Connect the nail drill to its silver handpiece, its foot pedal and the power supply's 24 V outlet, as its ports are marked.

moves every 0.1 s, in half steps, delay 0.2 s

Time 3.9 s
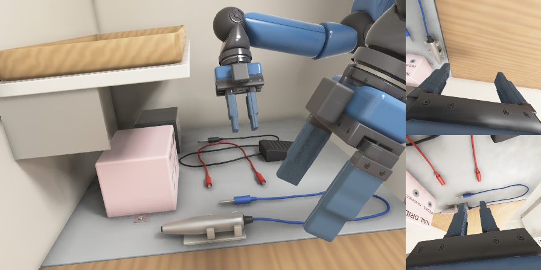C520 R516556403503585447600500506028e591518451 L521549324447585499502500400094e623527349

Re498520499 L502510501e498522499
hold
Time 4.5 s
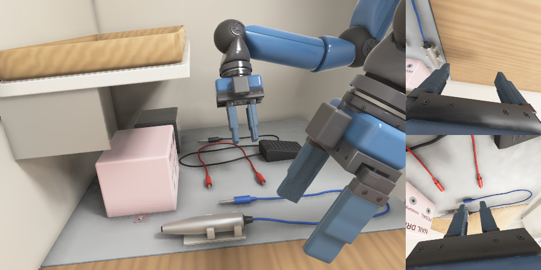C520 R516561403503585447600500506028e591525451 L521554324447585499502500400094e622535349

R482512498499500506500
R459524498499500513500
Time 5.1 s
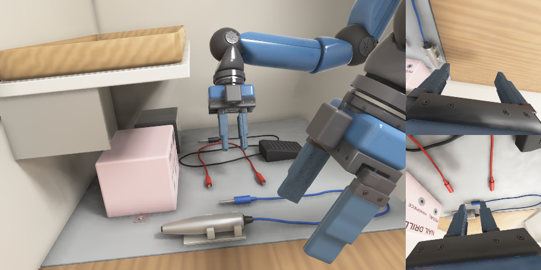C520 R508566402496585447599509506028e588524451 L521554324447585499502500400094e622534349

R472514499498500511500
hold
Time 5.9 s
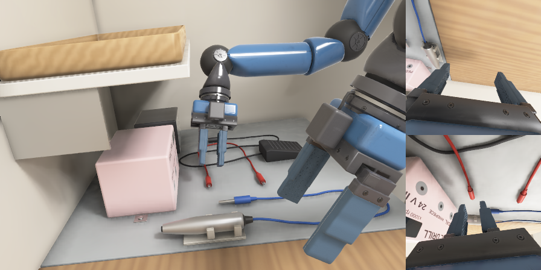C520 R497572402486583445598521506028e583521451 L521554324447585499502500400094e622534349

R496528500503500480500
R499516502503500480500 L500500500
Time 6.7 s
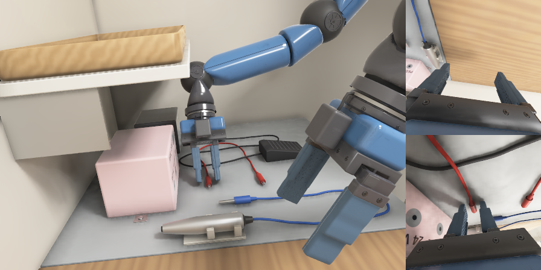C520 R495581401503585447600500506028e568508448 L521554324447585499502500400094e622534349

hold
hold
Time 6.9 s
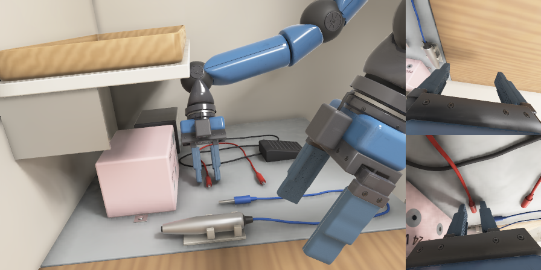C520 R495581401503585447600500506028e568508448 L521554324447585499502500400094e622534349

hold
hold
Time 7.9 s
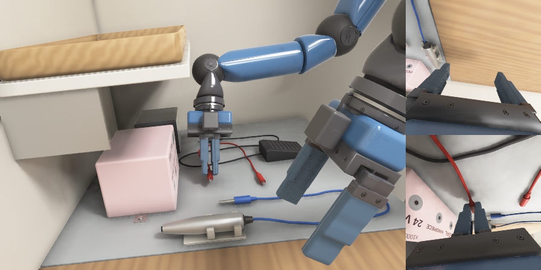C520 R496577402493584447599512505011e580519450 L521555324447585499502500400094e622534349

R498456567493552493500
R490482584497554493500 L500500500
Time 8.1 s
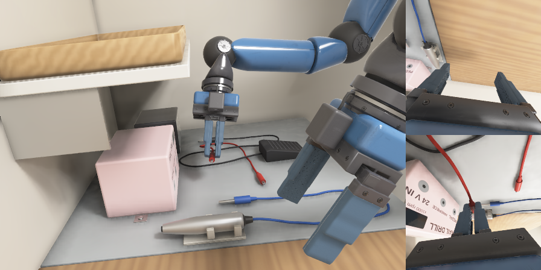C520 R498567402484582445599516495011e587523452 L521554324447585499502500400094e622534349

R487498593500554493500
R486504595500556493500
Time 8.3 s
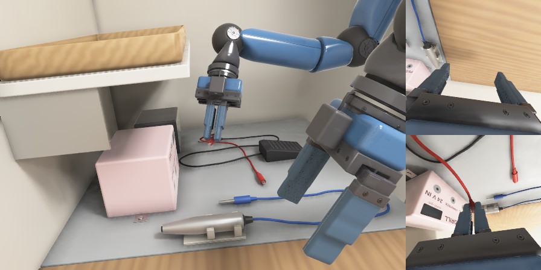C520 R498560408475581446596514476011e592526454 L521554324447585499502500400094e622534349

R486504595499556494500
R486504595499554494500
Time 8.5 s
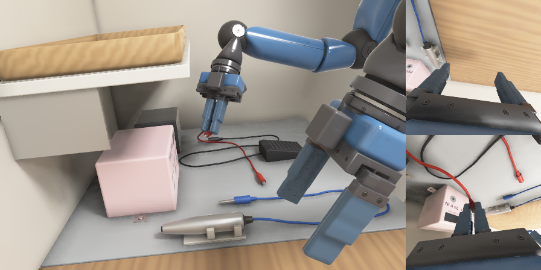C520 R497559421465581453587510452011e595528457 L521555324447585499502500400094e622534349

R487504596499554494500
R489504597499554494500
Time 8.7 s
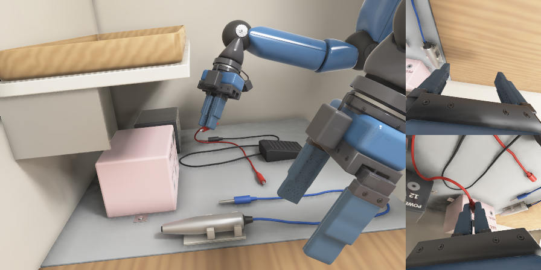C520 R495560431458582461575507434011e598529459 L521554324447585499502500400094e622534349

R487504596499554494500
R488504594498554496500
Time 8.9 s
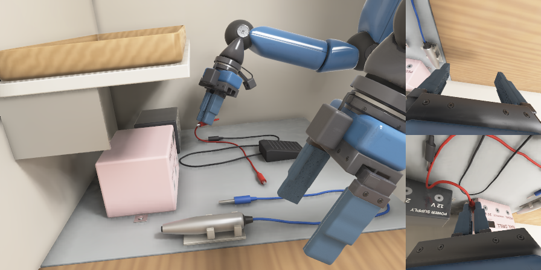C520 R494560439454582467564506424011e600530460 L521554324447585499502500400094e622534349

R486510590498552496500
R482520585496548495500
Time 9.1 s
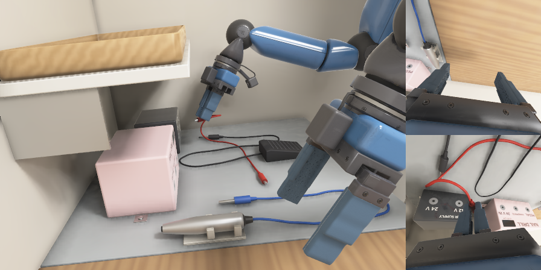C520 R493561453449583479542503410011e601530462 L521554324447585499502500400094e622534349

R474530564498536496500
R469540538498522499500
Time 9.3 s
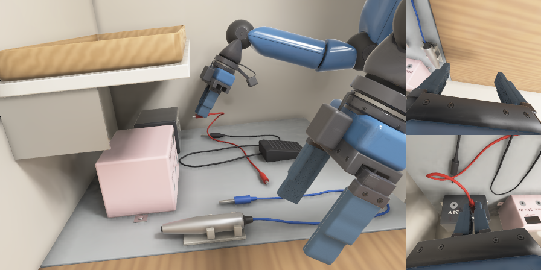C520 R491562463447584489524502403011e600530463 L521554324447585499502500400094e622534349

R470542514500510500500
R477534502
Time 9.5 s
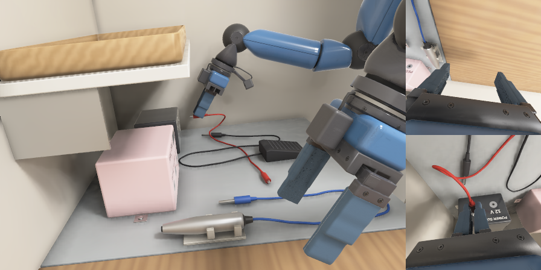C520 R490564469447585494511500401011e598529465 L521554324447585499502500400094e622534349

R488520497
hold
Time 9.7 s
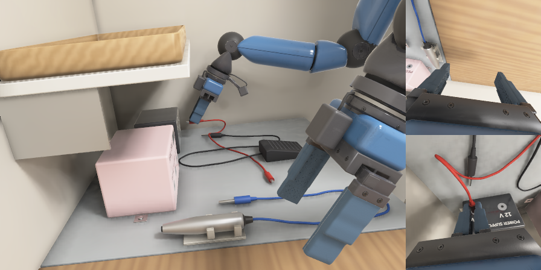C520 R486569472447585497505500400011e595528465 L521554324447585499502500400094e622534349

hold
R500498500
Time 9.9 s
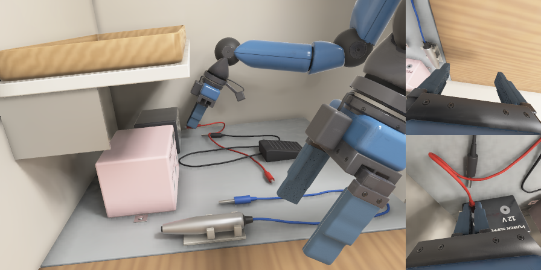C520 R484573472447585498504500400011e594527465 L521555324447585499502500400094e622534349

hold
R496500500
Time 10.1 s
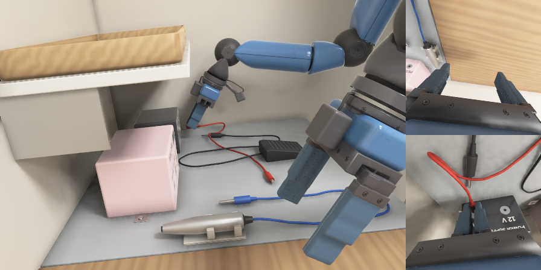C520 R484573472447585498505500400011e594527465 L521554324447585499502500400094e622534349

R489498498
R482498498
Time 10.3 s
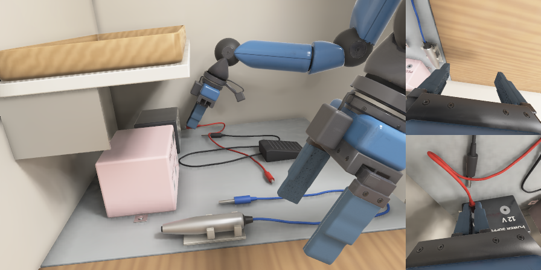C520 R483573472447585498505500400011e594527465 L521554324447585499502500400094e622534349

R479498499
R477496500
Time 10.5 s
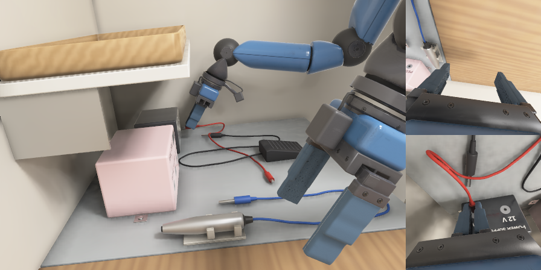C520 R483573472447585497505500400011e593527465 L521555324447585499502500400094e622534349

R471496498
R468496499
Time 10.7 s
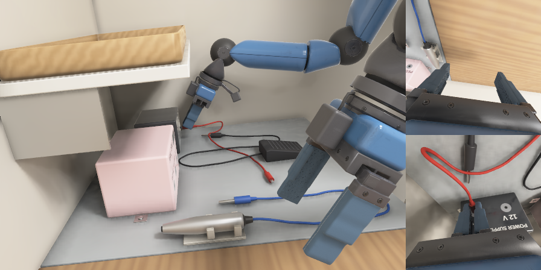C520 R480573472447585497505500400011e591525465 L521554324447585499502500400094e622534349

hold
hold
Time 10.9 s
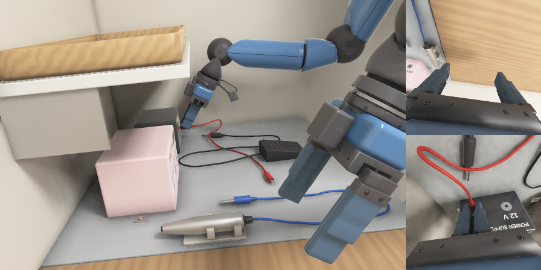C520 R479573472448586497505500400011e588524465 L521554324447585499502500400094e622534349

R477496500
hold
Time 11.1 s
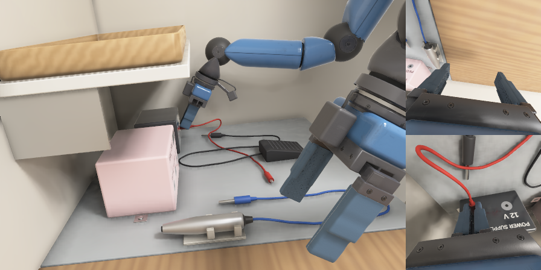C520 R479573472449586497504500400011e587523465 L522554324447585499502500400094e622534349

R481496500
R494498501
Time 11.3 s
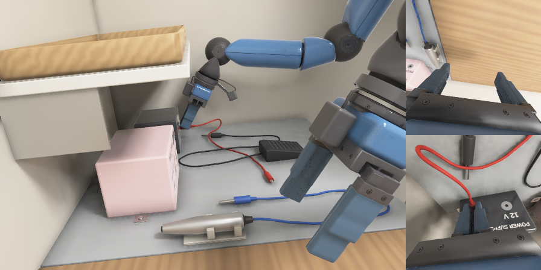C520 R479573472449586497504500400011e587523465 L522554324447585499502500400094e622534349

R502500501
R503500499
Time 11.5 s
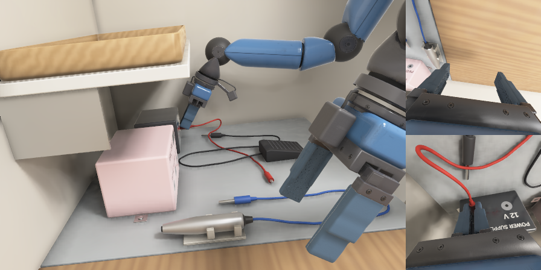C520 R479573472449586498504500400011e587524465 L522554324447585499502500400094e622535349

R501500498501500503517
hold
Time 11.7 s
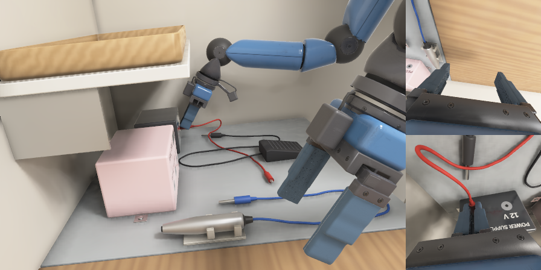C520 R479573472448585498505500400011e589525465 L521554324447585499502500400094e622534349

hold
hold
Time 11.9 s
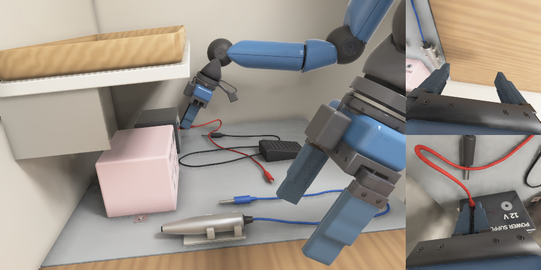C520 R479573472447585498504500400011e589525465 L521555324447585499502500400094e622534349

hold
hold
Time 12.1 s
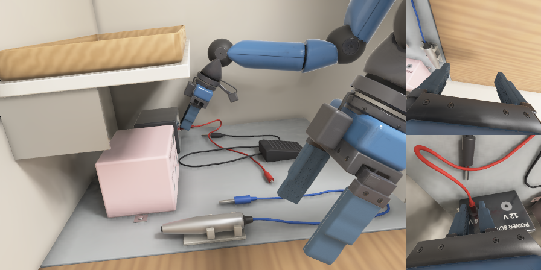C520 R479573472447585498504500400028e589525465 L521554324447585499502500400094e622534349

R509490501500496500500
R526470500500490500500
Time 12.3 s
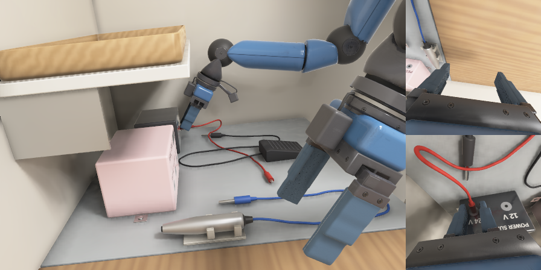C520 R479573472447585498505500400028e590525465 L521555324447585499502500400094e622534349

R542456489500478500500
R557454462500462500500
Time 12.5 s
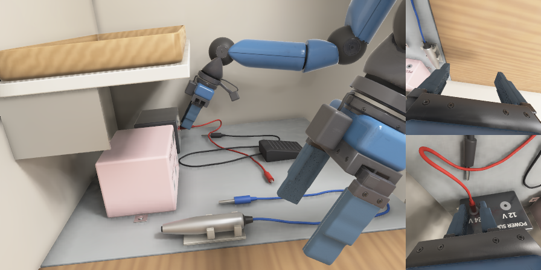C520 R480571472447585497507500400028e590525465 L521555324447585499502500400094e622534349

R565462434500452500500
R561480413500448500500
